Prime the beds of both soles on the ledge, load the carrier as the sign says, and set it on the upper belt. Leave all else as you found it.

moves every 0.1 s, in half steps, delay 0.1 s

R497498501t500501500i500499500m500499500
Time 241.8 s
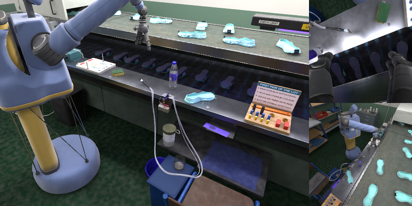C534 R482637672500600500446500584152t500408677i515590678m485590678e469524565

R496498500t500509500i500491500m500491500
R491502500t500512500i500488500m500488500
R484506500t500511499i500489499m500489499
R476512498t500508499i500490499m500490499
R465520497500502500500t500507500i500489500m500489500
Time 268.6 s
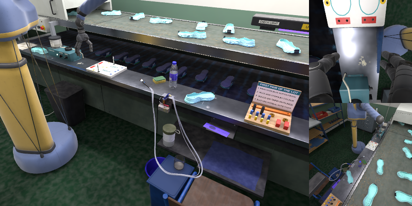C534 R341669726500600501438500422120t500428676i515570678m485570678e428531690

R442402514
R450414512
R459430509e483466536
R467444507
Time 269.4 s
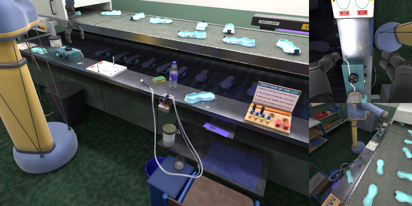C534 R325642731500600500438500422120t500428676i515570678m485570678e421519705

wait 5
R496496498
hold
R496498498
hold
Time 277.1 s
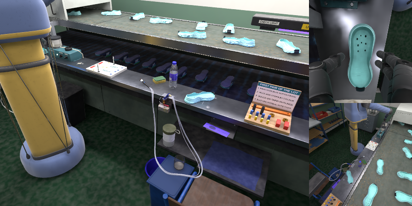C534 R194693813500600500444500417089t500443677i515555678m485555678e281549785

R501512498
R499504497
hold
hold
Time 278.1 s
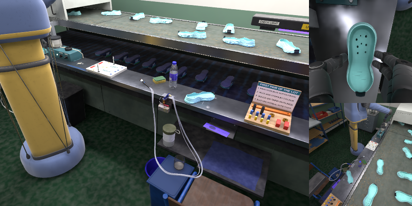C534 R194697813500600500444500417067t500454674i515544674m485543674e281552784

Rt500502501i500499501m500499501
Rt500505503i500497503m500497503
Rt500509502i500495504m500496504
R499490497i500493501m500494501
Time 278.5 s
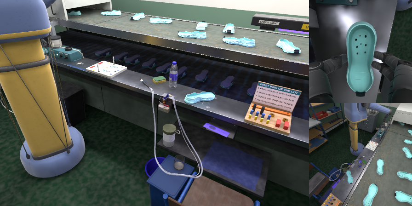C534 R194697813500600500444500417065t500455671i515543672m485543672e281552784

R499476497t500508497i500492497m500493497e494486503
R499452497i500493497m500493497
R501424498t500508497
R501396498m500496499
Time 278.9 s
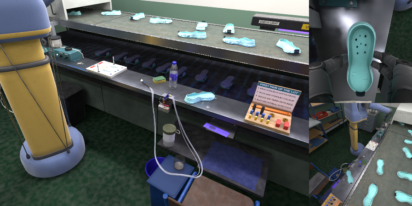C534 R194692813500600500444500417061t500457671i515541672m485540672e281548785

R499376497
R501364498e520426518
R499360497e516420516
R508366489499496497500e523424512
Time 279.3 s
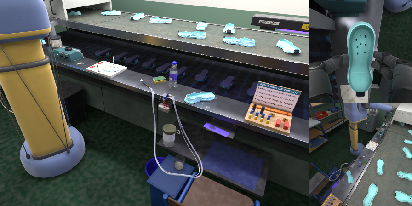C534 R194668813499600501444500417060t500458670i515540671m485540671e289535789

R526378473499492497500m500495498e540432510
R551410452498488499500e559450509
R578452428498482499500e586474506
R598486412498478499500e592492502
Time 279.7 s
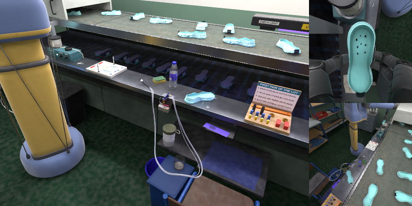C534 R199644809500600501449501414059t500459670i515540671m485539671e299519792

R605498407496478498500e597500498
R601494407496478498500e594496494
R602500405498476499500e592504490
R601498407498476499500e591498488
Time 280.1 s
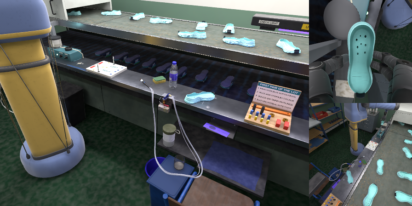C534 R220642790500600501463501407058t500459670i515540671m485539670e320517791

R602498405498476499500e593502484
R603496406498476499500e588506480
R602496408498476499500e592504477
R600498408496478498500e584504475
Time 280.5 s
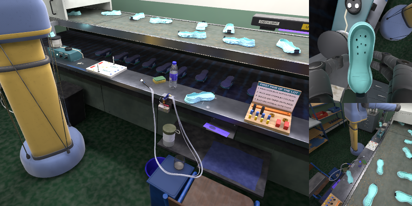C534 R241642771499600501480501402058t500459670i515540671m485539670e339517788

R592498414496480498500e578504474
R579498425499482497500
R563498439498484499500
R544498456498488499500
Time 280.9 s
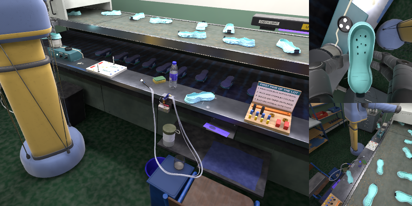C534 R260642753500600501495501400058t500459670i515540671m485539670e355518783

R529498472
R516498484499496497500
R505496491
hold
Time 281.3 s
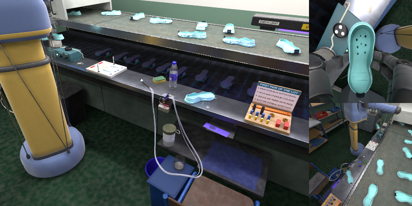C534 R268642747500600500501500400058t500459670i515540671m485539670e361519781

Rt500506498i500495498
hold
hold
B500501498
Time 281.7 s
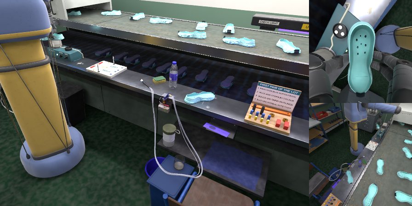C534 R268642747501600500501500400057t500459670i515539670m485539670e361519781

R499498497 B502503488
B504505474
B507508461
B508511449
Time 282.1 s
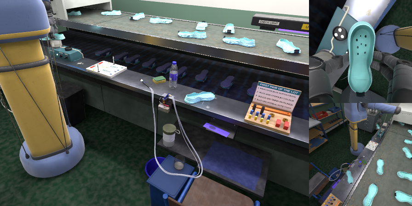C534 R271642747501600500497500400057t500460670i515539670m485539670e365519777

B510513439
B511514431
B513515426
B513515423
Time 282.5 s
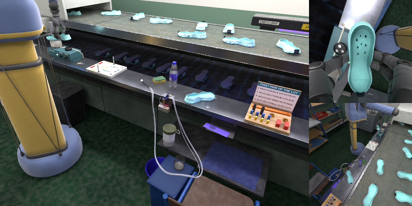C534 R289642744501600500480500402057t500460670i515539670m485539670e387519759

B513515423
B512515426
B511514432
B509512441
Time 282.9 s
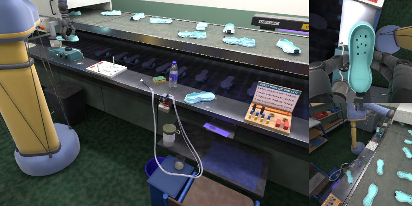C534 R311642737500600500459500409057t500460670i515539670m485539670e409519729

B507510452
B506508464
B504505477
hold
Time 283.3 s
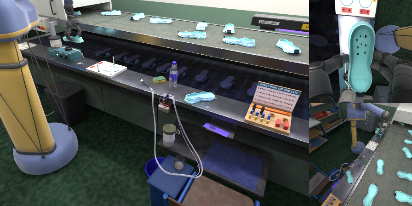C534 R324642730500600500446500416057t500460670i515539670m485539670e420519707

hold
R499498497 B500500500
R509500491
R524502486
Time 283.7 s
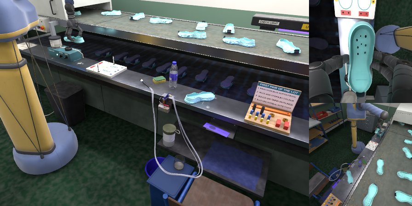C534 R325642729500600500445500417057t500460670i515539670m485539670e421519705

R552508476
R576514464
R597518455
R609520450e564496348
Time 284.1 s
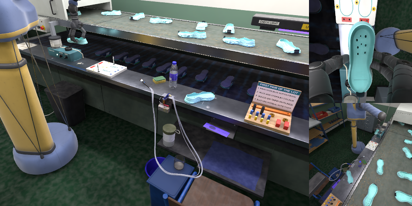C534 R336644724500600499445500417057t500460670i515539670m485539670e429520691

R617522447e559492336
R619522448e547494334
R620522447e537498331
R620522447e526494339
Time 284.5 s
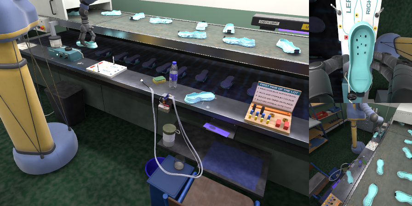C534 R361649714500600499445500417057t500460670i515539670m485539670e440519659

R622524448503500499500
R620524447
R620522447
R619522448e492490384
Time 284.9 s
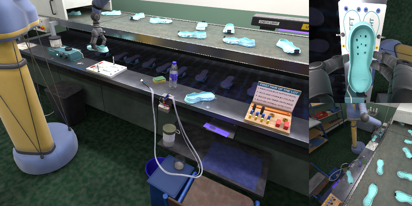C534 R387655702500600500445500417057t500460669i515539670m485539670e444517627

R620524447e489492399
R620524447e488492409
R620526447e486494424
R619528448e489496437
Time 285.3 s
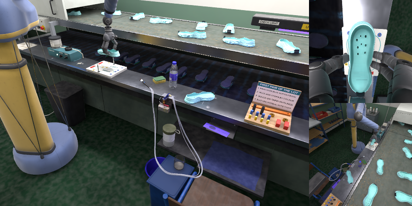C534 R413661690500600500445500417057t500460669i515539670m485539670e442515605

R616536449e491496459
R614542448e495496477
R614548450e498496492
R611552451e501504507
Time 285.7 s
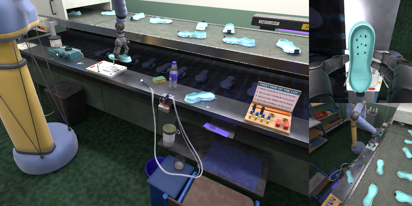C534 R438669679499600500445499417057t500460669i515539670m485539670e440514595

R603552456e504504518
R595550458e505508528
R571550466
R546548477
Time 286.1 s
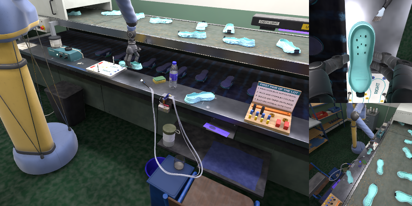C534 R461681669499600500445499417057t500460669i515539670m485539670e440515597

R520540488
R505526496
R498510499
hold
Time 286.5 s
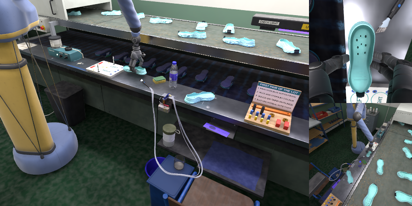C534 R467690666500600500445500417057t500460669i515539670m485539670e442516605

hold
R496496498
hold
hold
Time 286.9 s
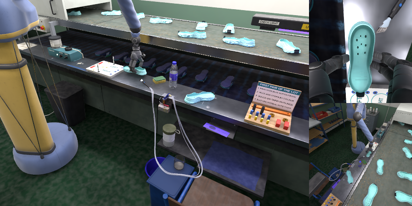C534 R467690666500600500445500417057t500460669i515539670m485539670e442516605

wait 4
R499496497
hold
hold
hold
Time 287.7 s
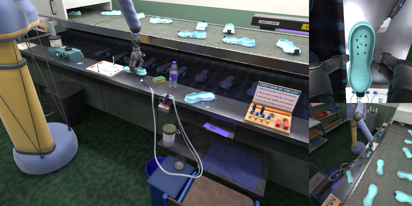C534 R467690666500600500445500417057t500460669i515539670m485539670e442516605

R499504506500498500500
R499514511500496500500e509504550
R498526508e510506562
R494532503
